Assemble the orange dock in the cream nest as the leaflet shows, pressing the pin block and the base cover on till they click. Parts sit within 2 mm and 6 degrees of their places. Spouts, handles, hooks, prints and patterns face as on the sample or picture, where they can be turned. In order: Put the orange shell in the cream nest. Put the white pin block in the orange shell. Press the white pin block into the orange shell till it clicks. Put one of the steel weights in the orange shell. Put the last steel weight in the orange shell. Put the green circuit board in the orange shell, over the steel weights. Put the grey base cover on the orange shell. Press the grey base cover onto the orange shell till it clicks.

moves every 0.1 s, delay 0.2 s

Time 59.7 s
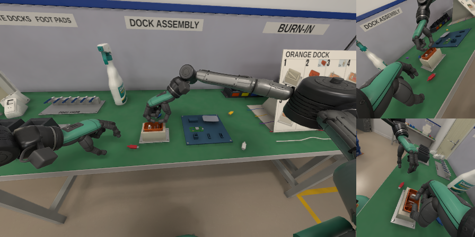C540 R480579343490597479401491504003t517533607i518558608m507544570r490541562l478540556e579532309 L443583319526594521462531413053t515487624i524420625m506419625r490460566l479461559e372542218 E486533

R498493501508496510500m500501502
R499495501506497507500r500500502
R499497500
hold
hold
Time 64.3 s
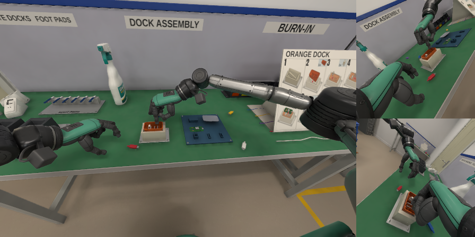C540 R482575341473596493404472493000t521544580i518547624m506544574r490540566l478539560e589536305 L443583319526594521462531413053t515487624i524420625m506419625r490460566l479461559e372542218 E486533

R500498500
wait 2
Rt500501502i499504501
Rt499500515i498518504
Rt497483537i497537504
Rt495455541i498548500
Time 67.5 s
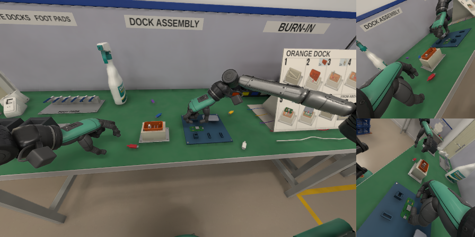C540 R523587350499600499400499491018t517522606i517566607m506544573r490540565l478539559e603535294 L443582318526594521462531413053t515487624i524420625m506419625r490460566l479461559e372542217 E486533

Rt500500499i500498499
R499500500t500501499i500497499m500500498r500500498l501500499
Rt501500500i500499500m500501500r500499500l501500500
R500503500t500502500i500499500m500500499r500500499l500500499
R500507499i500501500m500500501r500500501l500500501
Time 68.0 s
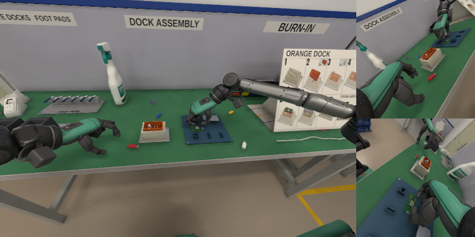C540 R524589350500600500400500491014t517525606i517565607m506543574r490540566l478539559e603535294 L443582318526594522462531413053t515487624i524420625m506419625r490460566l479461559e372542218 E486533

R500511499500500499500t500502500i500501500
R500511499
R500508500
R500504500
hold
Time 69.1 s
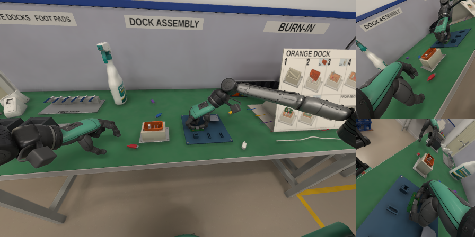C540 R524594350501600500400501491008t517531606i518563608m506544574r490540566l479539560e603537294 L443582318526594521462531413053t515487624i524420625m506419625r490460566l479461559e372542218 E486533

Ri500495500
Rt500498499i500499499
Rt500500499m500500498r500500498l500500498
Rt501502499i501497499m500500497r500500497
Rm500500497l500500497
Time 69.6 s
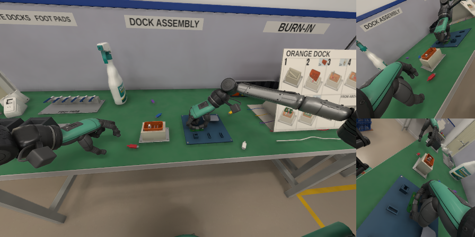C540 R524594350501600500400501491005t517532606i518559608m506544574r490540566l479539560e603537294 L443582318526594522462531413053t515487624i524420625m506419625r490460566l479461559e372542218 E486533

Rm500500497r500501498
Rr500501498l501500498
Ri500497498
hold
R500496500
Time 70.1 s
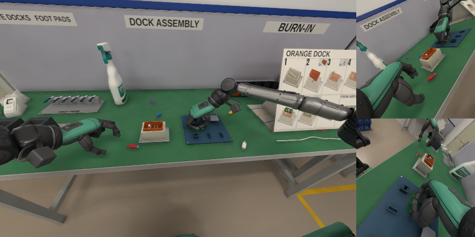C540 R524594350501600500400501491004t518532607i519559609m506544570r490541562l479540556e603537294 L443582318526594522462531413053t515487624i524420625m506419625r490460566l479461559e372542218 E486533

R500488500
R499475500
R499464499
R490460497e496485503
R475467494
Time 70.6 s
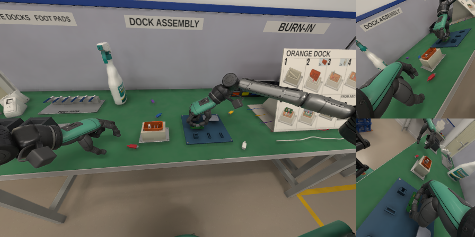C540 R524588350501600500400501491004t518532607i518559608m506544569r490541562l479540556e603536294 L443582318526594521462530413053t515487624i524420625m506419625r490460566l479461559e372542217 E486533

R458479491
R448493489
R444498488e471495521
R443500488e469495520
R444501488e466494519
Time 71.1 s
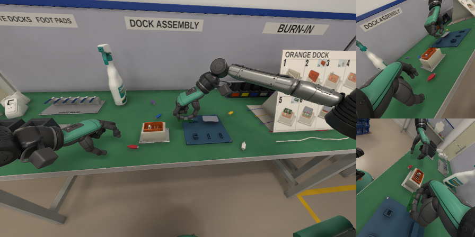C540 R507577347501600500400501491004t518532607i518559608m506544569r490541562l479540556e597532299 L443583319526594521462530413053t515487624i524420625m506419625r490460566l479461559e372542218 E486533

R447501488
R455501489
R467501492t499501499
R481500496
R492500498
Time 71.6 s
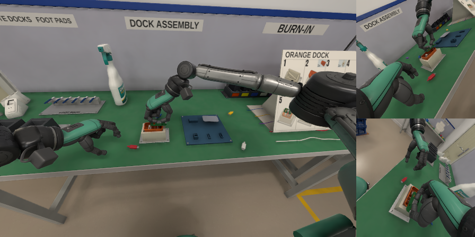C540 R481578342501600500400501491004t518532607i518559608m506544569r490541562l479540556e580529309 L443583319526594522462531413053t515487624i524420625m506419625r490460566l479461559e372542218 E486533

hold
hold
hold
R500504501498502497500
R500508501497503495500
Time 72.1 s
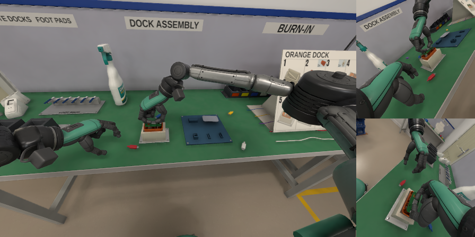C540 R478578341501600500400501491004t518532607i518559608m506544569r490541562l479540556e577529310 L443583319526594521462531413053t515487624i524420625m506419625r490460566l479461559e372542218 E486533

R500510501497502496500
R500508501
R500505500
hold
hold
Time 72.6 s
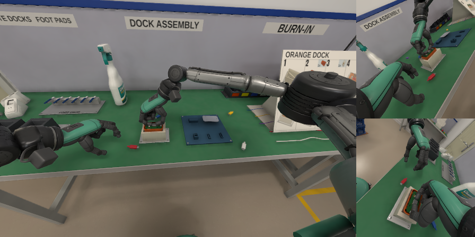C540 R478582342505600497400505494004t518532607i518559608m506544569r490541562l479540556e574530311 L443583319526594521462531413053t515487624i524420625m506419625r490460566l479461559e372542218 E486533

hold
Ri500499500
Rt500501500i500500501
Rt500499500i500501500
Rt500498500i500502499
Rt500497500i500503500
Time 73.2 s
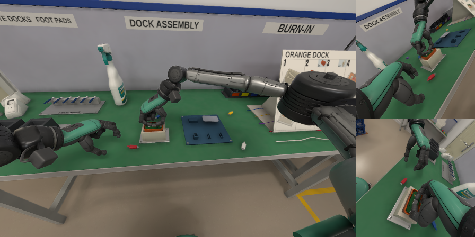C540 R478582342505600497400505494004t517532607i518559608m506544569r490541562l479540556e574530311 L443583319526594521462531413053t515487624i524420625m506419625r490460566l479461559e372542218 E486533

Ri499505500m500500502r500500502l500500501
Rl500500502
Rt500500499m500500504
Rm500500502r500500502l500500502
Rm500500502
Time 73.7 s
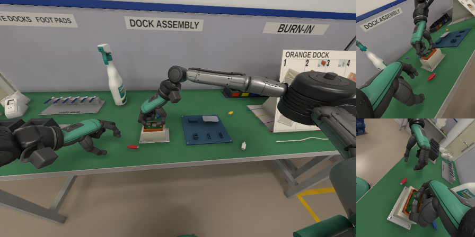C540 R478582342505600497400505494010t517529607i518564608m506544571r490541563l479539557e574530311 L443583319526594521462531413053t515487624i524420625m506419625r490460566l479461559e372542218 E486533

R499498500500500501500m500500501r500500502
R497494500501500503500r500499501l500500501
R494493499501499507500m500500501
R490497498502498510500e507505498
R490503499502498510500
R495508500
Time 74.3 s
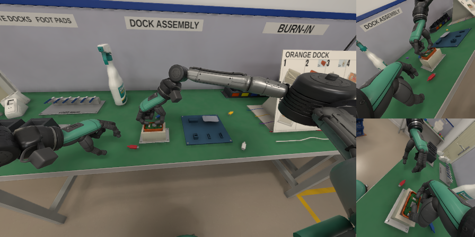C540 R476580341499600498400499493010t518529606i518565608m506543574r490540566l478539559e575531310 L443583319526594522462531413053t515487624i524420625m506419625r490460566l479461559e372542218 E486533

R499511500500500502500
R501512499
R501511499t500499501
hold
Rt501498503
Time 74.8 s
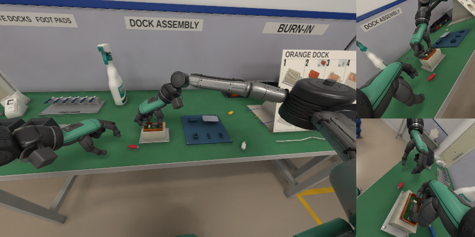C540 R474583342492600500401492492008t517531604i518564607m506543574r490540566l478539559e576534310 L443583319526594522462531413053t515487624i524420625m506419625r490460566l479461559e372542218 E486533

Rt501497504
Ri500500501
R501507500t501496505
R501503500
R500497500t501495505
R500487500500500500500t501494504
R500479500
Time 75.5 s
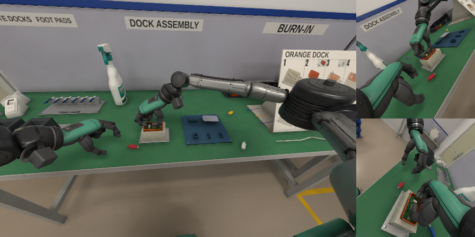C540 R474582342492600500401492492007t517532606i518565608m506543574r490540566l478539559e577534310 L443583319526594522462531413053t515487624i524420625m506419625r490460566l479461559e372542218 E486533

R500477499t500499500e501488499
R500483499t500502498
R500491499
R500497500t500502498
hold
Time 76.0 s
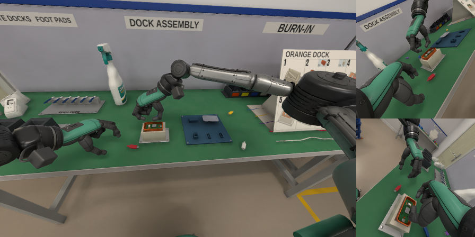C540 R474574341492600500401492492012t518528608i518565608m506543574r490540566l478539559e577530310 L443583319526594522462531413053t515487624i524420625m506419625r490460566l479461559e372542218 E486533

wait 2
Rt500500501i500501502m500500501
Rt500494509i499509511m499500509
Rt500482517i501524517m498514535
Rt499468516i502535513m499544548
Rt498466508i506530505m501559540
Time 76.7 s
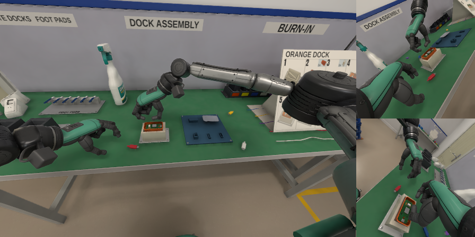C540 R474574341492600500401492492012t518528609i517567612m506543576r490540566l478539559e577529310 L443583319526594522462531413053t515487624i524420625m506419625r490460566l479461559e372542218 E486533

Ri506516500m502544518
Rt498489498i504506499m501524501
Rt499496499m500511499
hold
hold
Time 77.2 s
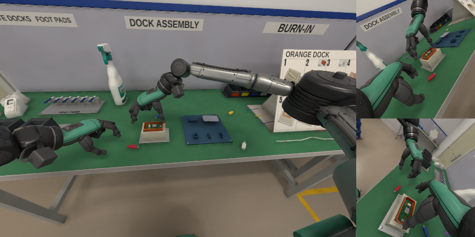C540 R474574341492600500401492492096t516490624i523605625m506599626r490540566l478539559e577529310 L443583319526594521462531413053t515487624i524420625m506419625r490460566l479461559e372542218 E486533

R507498502500505500500t500502501i500498501m500497500
R514497505500510499500t500507501i500492501m500491500
R523497508499515499500t500511501i500489501m500488500
R527499509499518499500t500513501i500488500m500488500
R529499511499520500500i501489500m500488500
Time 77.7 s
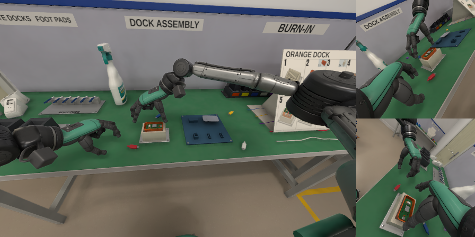C540 R476573342492600501400492498096t515490624i523603625m506602625r490540566l478539559e580529309 L443583319526594521462531413053t515487624i524420625m506419625r490460566l479461559e372542218 E486533

R529500510499520499500i501489500m500488500
R529500510499520499500t499503498i500489500m500490500e522491486
R529500510499520499500t499508499i500495500m500495500
R528499511499520499500t500506500i499500500m501500500
R528500510499520499500t500503500i500498500m500497500r500500499l501500499
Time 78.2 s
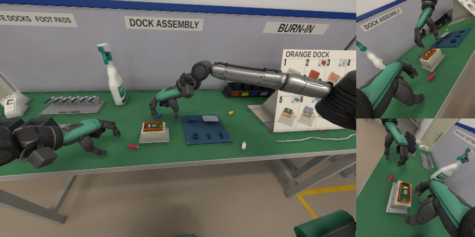C540 R490573347494600501405494531065t515504625i524584626m506584625r490540566l478539559e591526302 L443583319526594521462531413053t515487624i524420625m506419625r490460566l479461559e372542218 E486533

R529500511500520499500t500501500i500498500m500498500r500500501l501500500
R529500510499520499500i500499500m500499500
R529500510499520499500t500504500i500499500m500499500r500501499l500500499
R528499511499520499500t500502500m501500500r500501500l500500501
R529499511499520498500t500502500m500499500l500499500
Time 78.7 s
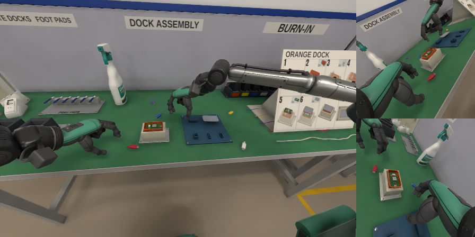C540 R505573352495600502421495561056t515510624i524581626m506580625r490540566l479539559e600525295 L443583319526594521462531413053t515487624i524420625m506419625r490460566l479461559e372542218 E486533

R529500511499520498500t500501500m500501500r500500501l500500501e509497491
R529500510499520499500
R528499510500520499500t500501500
R528500510499520499500
R528501511499520499500
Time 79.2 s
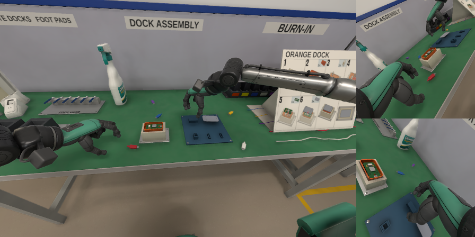C540 R520573357497600502447497585053t515512624i524580626m506581625r490540566l479539560e606524290 L443583319526594522462531413053t515487624i524420625m506419625r490460566l479461559e372542218 E486533

R529503511499520499500m500499500
R529508511499520499500
R528515510499520499500
R526522510499518498500
R520523508500514498500e501502500
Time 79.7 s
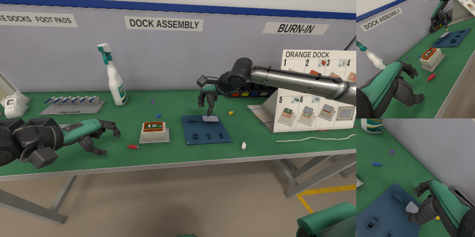C540 R534575362498600501479499598053t515513624i524580626m506581625r490540566l479539560e609526287 L443583319526594521462531413053t515487624i524420625m506419625r490460566l479461559e372542218 E486533

R513519505500510499500
R506511502
hold
hold
hold
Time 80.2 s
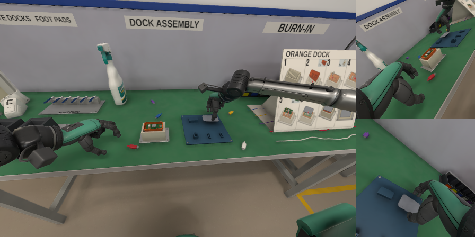C540 R543584365500600500501500600053t515513624i524580626m506580625r490540566l479539560e609527287 L443583319526594521462530413053t515487624i524420625m506419625r490460566l479461559e372542218 E486533

R500505500
R500510499500501500500
R501513499
R500511500
R500507500
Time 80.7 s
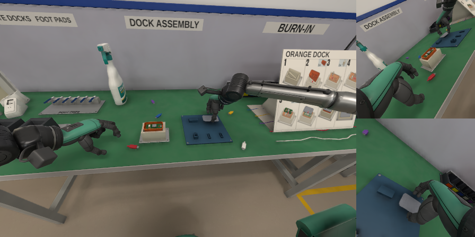C540 R543586365500600500502500600053t515513624i524580626m506580625r490540566l479539560e609528287 L443583319526594521462531413053t515487624i524420625m506419625r490460566l479461559e372542218 E486533

hold
hold
Rt500503500i500497500m500497500
Rt500505500i500495500m500495500
Ri500495500m500495500
Rt500505500i500495500m500495500
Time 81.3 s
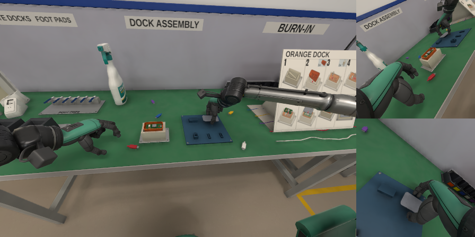C540 R543589365500600500502500600050t515514624i524579626m506579625r490540566l479539560e609529287 L443583319526594521462531413053t515487624i524420625m506419625r490460566l479461559e372542218 E486533

Rt500504500i500495500m500495500
Rt500504500i500495500m500495500
Rt500501500i500499500m500499500
Rt500506499i500498499m500498499r500500499l500500499
Rt501507499r500500497l500500497
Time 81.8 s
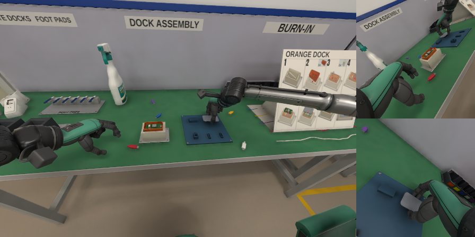C540 R543589365500600500502500600040t515518625i524573626m506573626r490540566l479539560e609529287 L443583319526594521462531413053t515487624i524420625m506419625r490460566l479461559e372542218 E486533

Rt501508499i500496499m500496499
Rr500500497
Rt500506499r500500497l501501498
Rl501501498
hold
R500495500r500501498l500500498
R500487500
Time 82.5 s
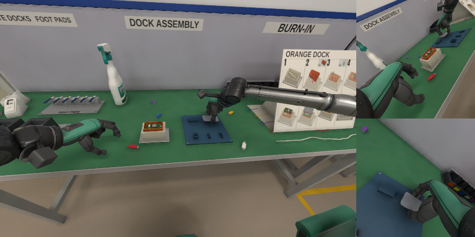C540 R543589365500600500502500600039t515519624i524572625m507573625r490540561l479540556e609529287 L443583319526594521462531413053t515487624i524420625m506419625r490460566l479461559e372542218 E486533

R499476499
R498465498
R487464495500499500500
R471474489e488487512
R456487483500498500500e480486517
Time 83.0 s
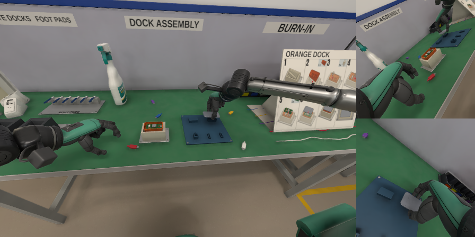C540 R543581365500600500502500600039t515518624i524572625m507573625r490541560l479540554e609527287 L443583319526594521462530413053t515487624i524420625m506419625r490460566l479461559e372542218 E486533

R449495480500498500500e476486521
R448500479499497500500
R448501479
R448501480500498500500
R448501479500497500500e464490521
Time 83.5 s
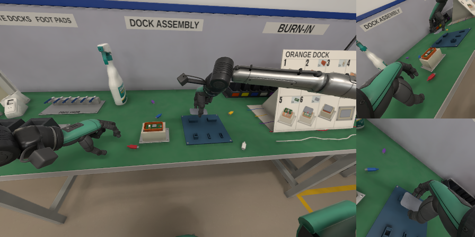C540 R523574358500600500499500600039t515518624i524572625m507573625r490541560l479540554e600521295 L443583319526594521462530412053t515487624i524420625m506419625r490460566l479461559e372542218 E486533

R448501479500497500500t501507499i499497500r499501499
R448500480500498500500
R449501480500498500500
R452500481500498500500e458494514
R460500484500498501500e464494509
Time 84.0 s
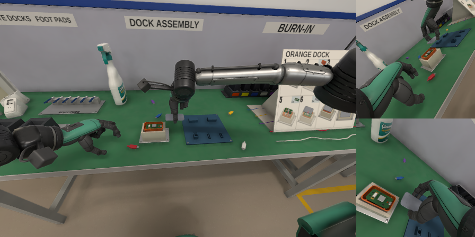C540 R496574348500600500495500600039t515519624i524573625m507573625r490542559l479540554e581517306 L443583319526594521462530413053t515487624i524420625m506419625r490460566l479461559e372542218 E486533

R471500489500498501500
R483500493
R493500497
hold
hold
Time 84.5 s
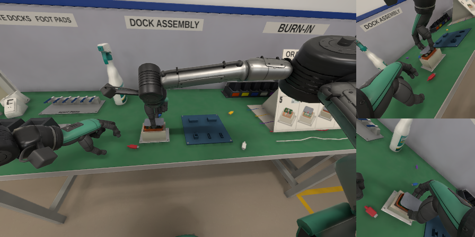C540 R478574341500600500492500600039t515519624i523573626m507573625r490542559l479540554e566515310 L443583319526594522462531413053t515487624i524420625m506419625r490460566l479461559e372542218 E486533

R501504500
R501508501500499501500
R501510501
R500508501
hold
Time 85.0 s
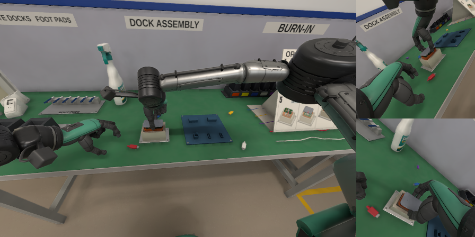C540 R478576342499600500491500600039t515519624i523573626m507573625r490542559l479540554e566516311 L443583319526594522462531413053t515487624i524420625m506419625r490460566l479461559e372542218 E486533

hold
hold
Rt500505499i500497499m500498499
R501500500t500502500i500499500m500499500
Rt500499500i500501500m500501500
Rt500499500i500502500
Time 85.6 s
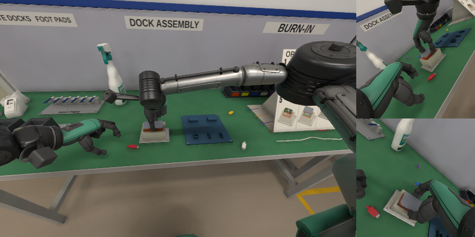C540 R478578342499600500491500600039t515519624i523573626m507573625r490542559l479540554e566517311 L443583319526594521462531413053t515487624i524420625m506419625r490460566l479461559e372542218 E486533

Rt500498500i500502500m500502500
Rt500498500i500503500m500503500
Rt500496500i500504500m500504500
Rt500498500i500504500m500504500r500500502l500500502
Rr500500503l500500503
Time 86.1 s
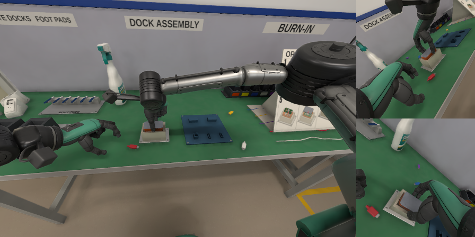C540 R478578342499600500491500600045t515516624i524576626m507576626r490542559l479540554e566517311 L443583319526594521462531413053t515487624i524420625m506419625r490460566l479461559e372542218 E486533

Rt500501500i500501500r500501503l500500503
R500499499r500500502l500500502
R500495499r500500502l500500502
R500491500
R499489501r500500502
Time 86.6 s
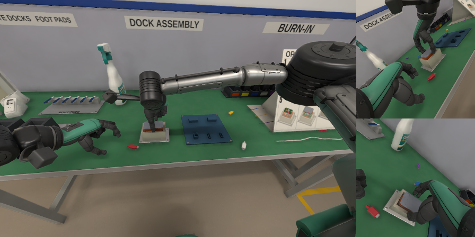C540 R478578341499600500491500600049t515515624i524579626m507579626r490542562l478540557e566517311 L443583319526594521462531413053t515487624i524420625m506419625r490460566l479461559e372542218 E486533

R499490500r500499501l501500501
R500493500r500499501
Rr500499501
Rl500499501
Rr500499501
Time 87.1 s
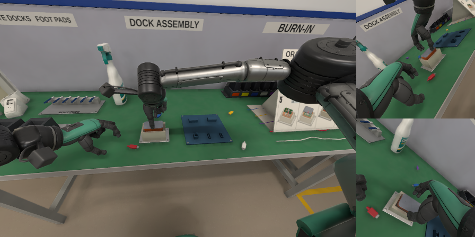C540 R478574342499600500491500600049t515515624i524579626m507579626r490541565l479540559e566516310 L443583319526594521462531413053t515487624i524420625m506419625r490460566l479461559e372542218 E486533

hold
Rt504502500i500504500
Rt529517498i501519498m500511502r500499507l501500501
Rt550540486i502542490m499535500r499507532l500501516
Rt549560469i503555476m498558489r494547553l492523541
Rt521568456i502544475m498560477r493592535l481563538
Rt490557460i501522484m498540477r494593504l480579511
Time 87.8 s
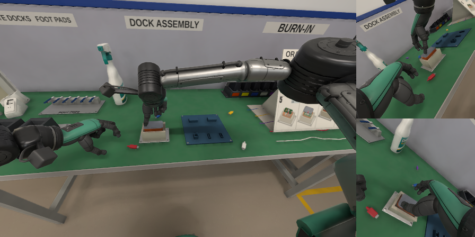C540 R478574342499600500491500600052t554538620i525608621m506601628r489540585l479538568e566516310 L443583319526594521462531413053t515487624i524420625m506419625r490460566l479461559e372542218 E486533

Rt487531476i500508492l487559490
Rt491510493i499498502m500504496l496524487
Rt499492507i493478518m499480514r500495503l501504497
Rt494478514i490445528m499432520r502451517l502483509
Rt483465513i492420522m501400489r506411496l511442508
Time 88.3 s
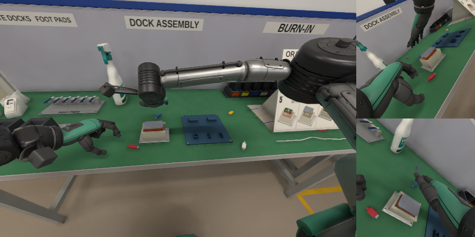C540 R478574342499600500491500600029t560602575i526639601m504651604r483639603l459617591e566516310 L443583319526594521462531413053t515487624i524420625m506419625r490460566l479461559e372542218 E486533

Rt470456502i497429508m502417459r507415463l517425480
Rt471462493i500459497m503457451r504450447l514442459
Rt479474493r502486463l510477462
Rt489488496i500497499
Rt495498497i500497499l501500495
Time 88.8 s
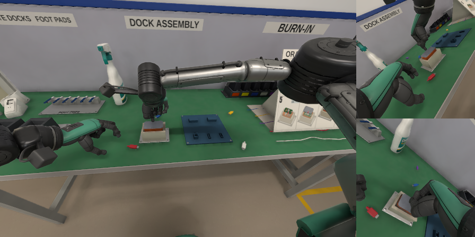C540 R478574342499600500491500600000t530552585i517551625m506544579r490541574l476539570e566516310 L443583319526594521462531413053t515487624i524420625m506419625r490460566l479461559e372542218 E486533

R500502499t497499498m500500499r500500499
R502506499500501499500i500499500
R503510499
R502511500t500500499
R500511500e497502501
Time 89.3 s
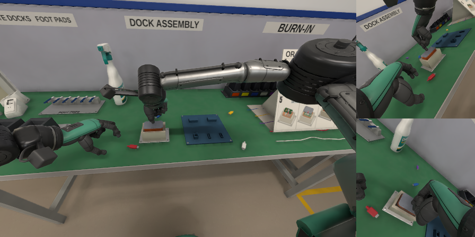C540 R478575341500600500492500600000t521544581i517548624m506543574r490540566l478539560e566516311 L443583319526594521462531413053t515487624i524420625m506419625r490460566l479461559e372542218 E486533

R500514499e498503501
R500518498e498506502
R500521498e497507502
R500523497
R499501501500500500500i499506502
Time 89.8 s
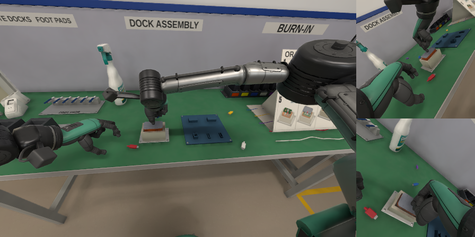C540 R478577343498600502492497600000t521544580i518544623m506543574r490540566l478539560e566517311 L443582319526594522462531413053t515487624i524420625m506419625r490460566l479461559e372542218 E486533

Ri499508503
Ri499508503
Ri500501501
Ri499503501
R500502500i499503501
